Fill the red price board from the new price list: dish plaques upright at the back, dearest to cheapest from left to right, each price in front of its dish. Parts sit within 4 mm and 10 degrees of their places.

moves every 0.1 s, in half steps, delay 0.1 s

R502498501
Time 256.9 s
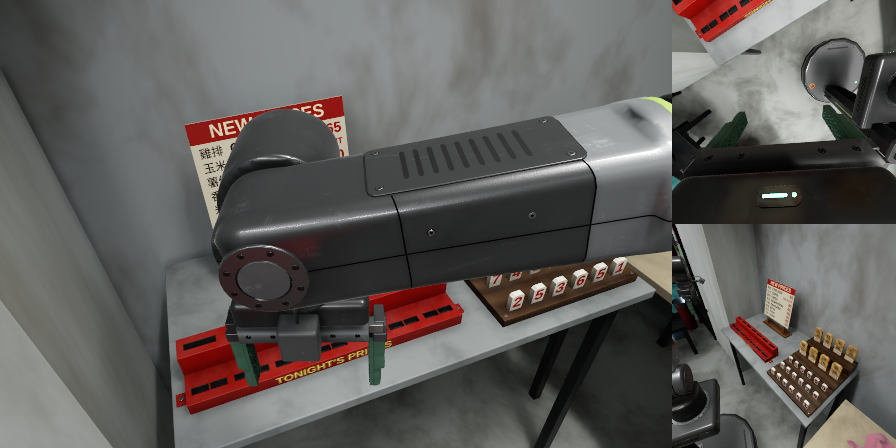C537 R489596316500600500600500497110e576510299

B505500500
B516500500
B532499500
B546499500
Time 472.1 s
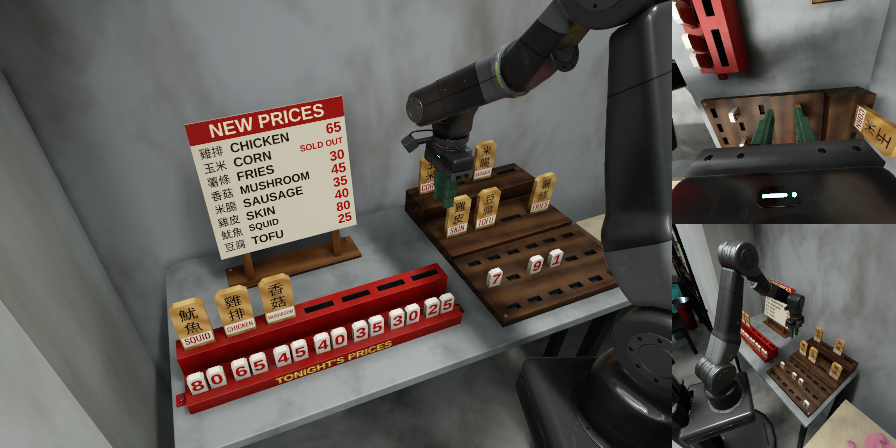C537 R557638453500600499467501594028e576520383

R552512548
R539510535
R523508520
R512506510
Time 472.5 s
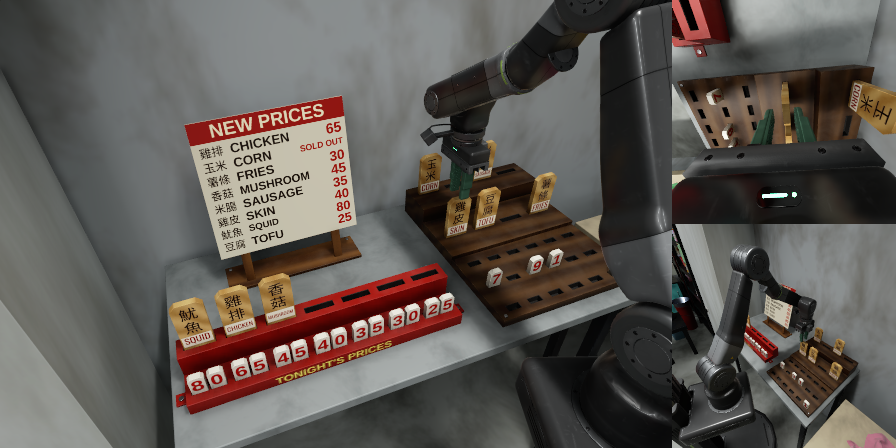C537 R564640460500600499467501594028e578523390

R505504503
hold
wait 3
R500498496
hold
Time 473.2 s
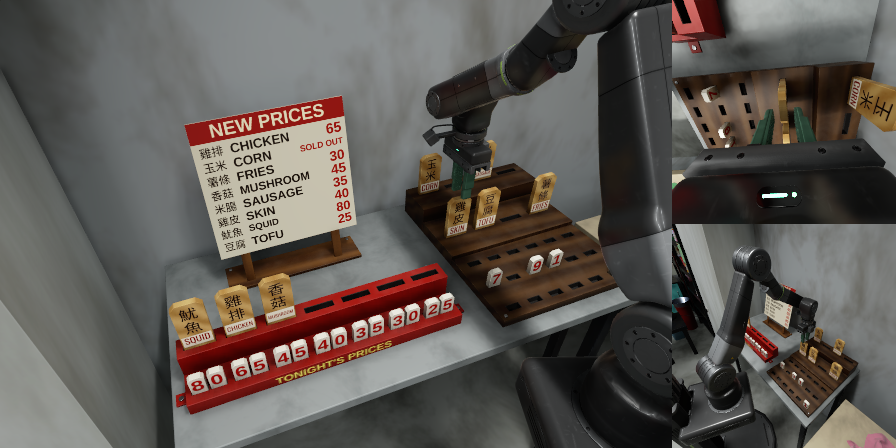C537 R564641461500600499467501594028e578524391

hold
hold
R499510497
R500522496
R502534497
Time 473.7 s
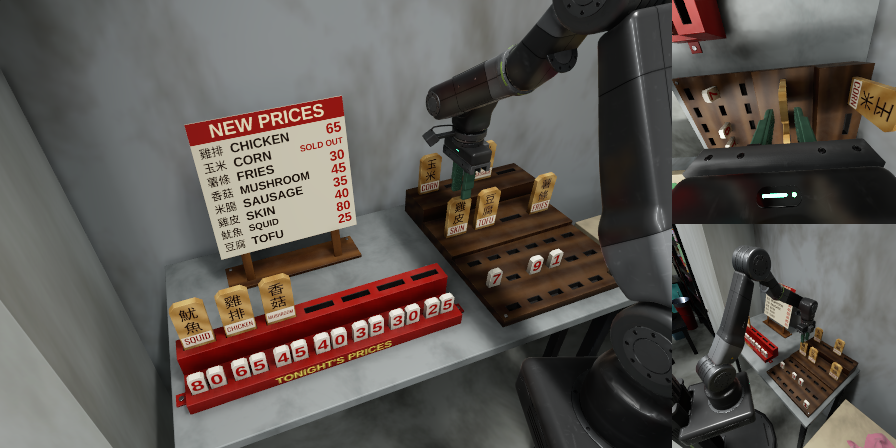C537 R564644460500600499467501594028e578524392

R501540498
R501540498
R501534498
R502524497
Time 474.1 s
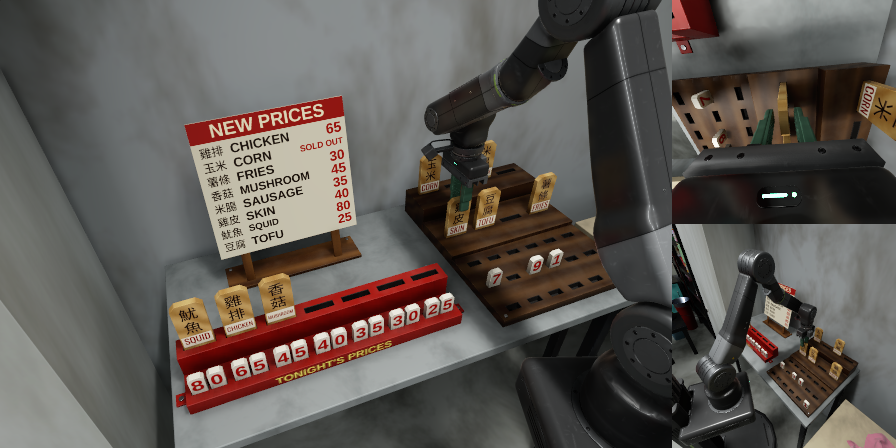C537 R564651460500600499467501594028e576528396

R501514498
R501504498
R501500498
R501498498500500500472
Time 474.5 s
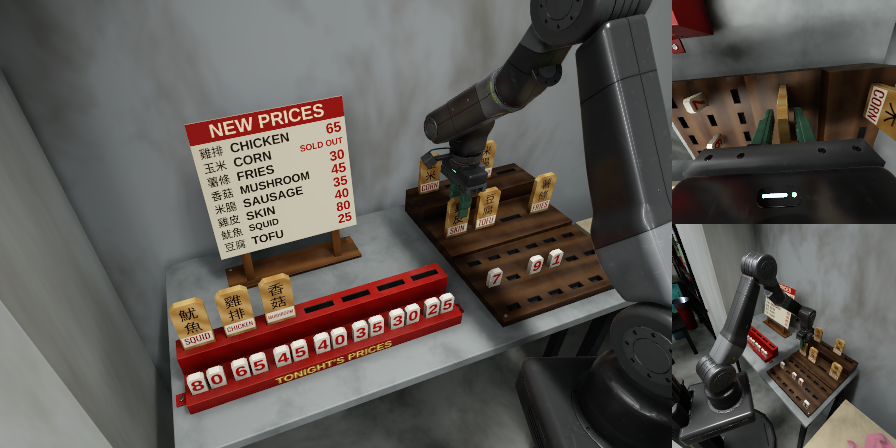C537 R564654460500600499467501594028e575529397

hold
hold
hold
hold
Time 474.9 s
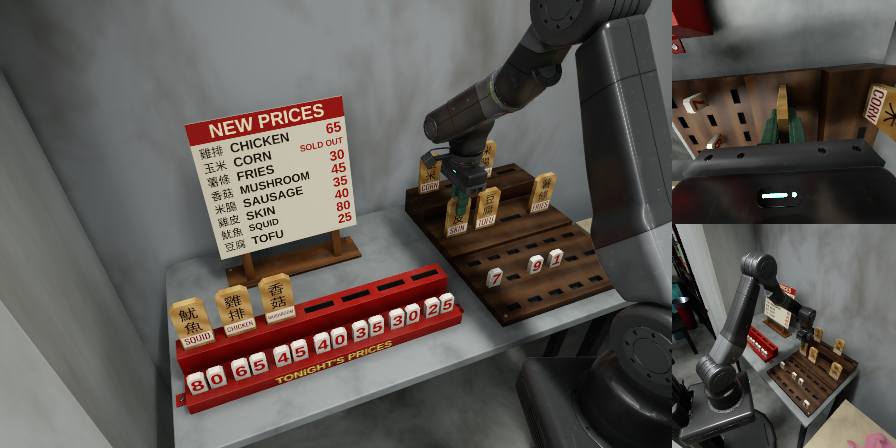C537 R564654460500600499467501594011e575529397

hold
R502498497
R502490497
R501476498
R500448496
R495424492
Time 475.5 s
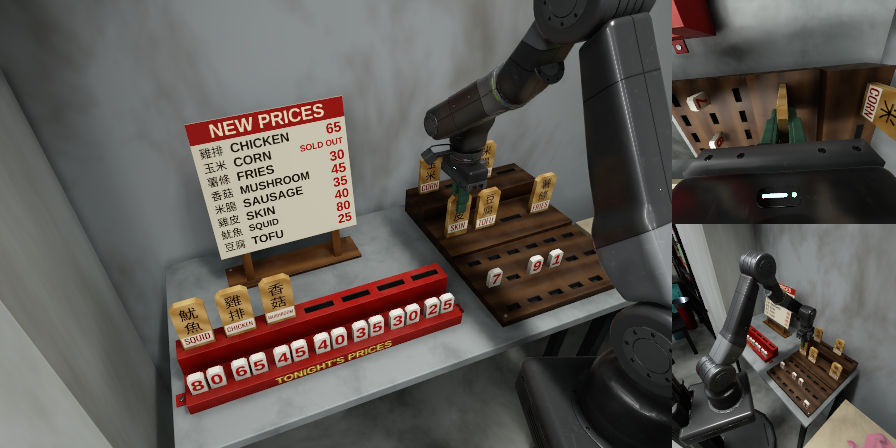C537 R564649460500600499467501594011e576526394

R488416482
R477424473
R461450458
R447474446
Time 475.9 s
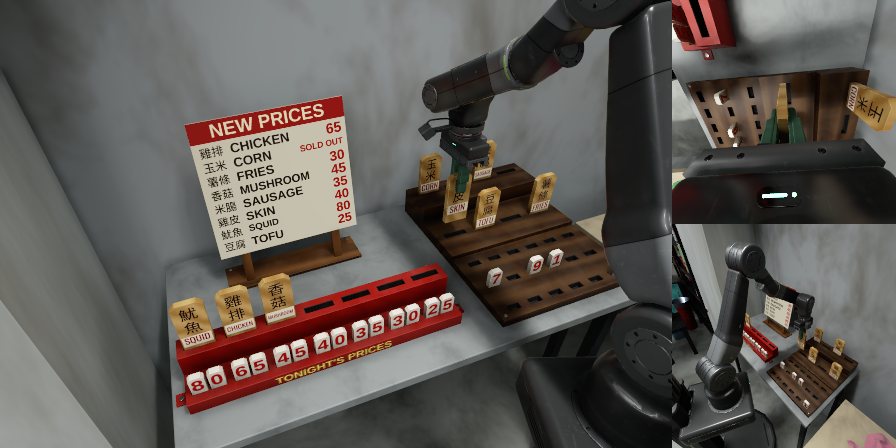C537 R559634455500600500467500594011e578520383

R434490433
R424496427
R418500423
R416500427
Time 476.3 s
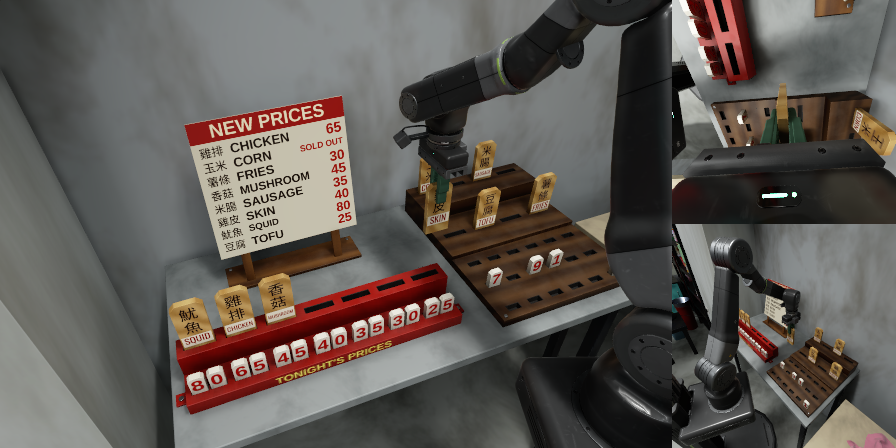C537 R543633440501600500467501594011e574517374

R415498426
R414498427
R412498429
R410500432
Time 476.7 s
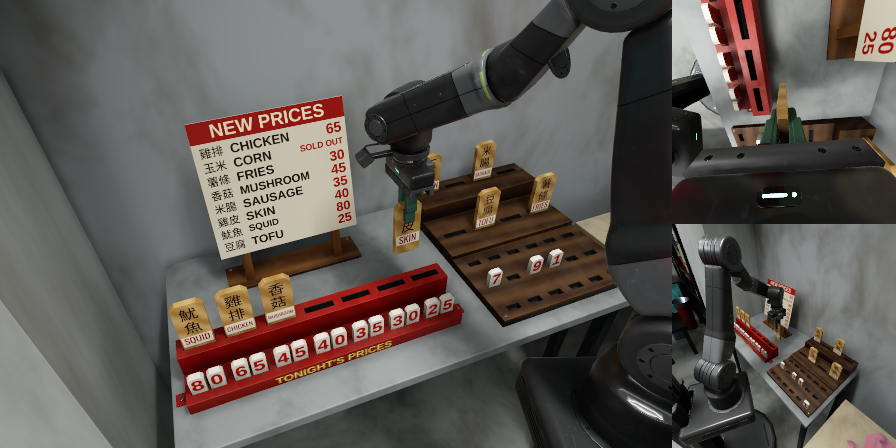C537 R522633423501600500467501594011e568517367

R409500434
R409498434
R409498434
R410500437
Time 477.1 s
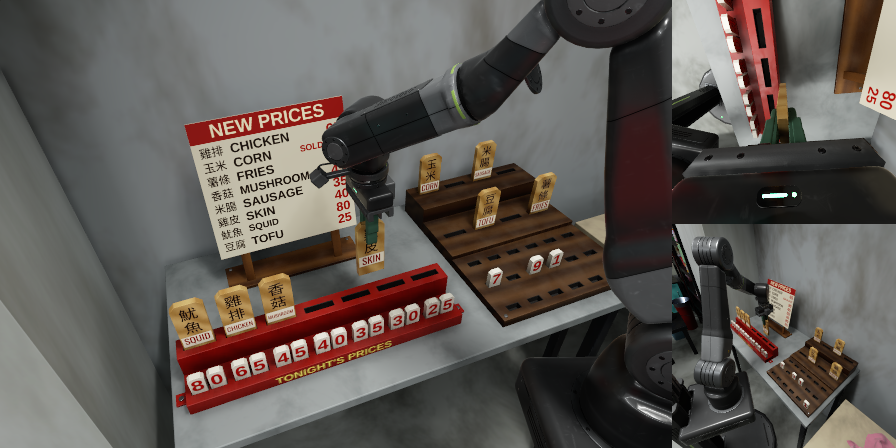C537 R502633408501600500467501594011e560518361

R417504441
R425504447
R438506455
R454508468
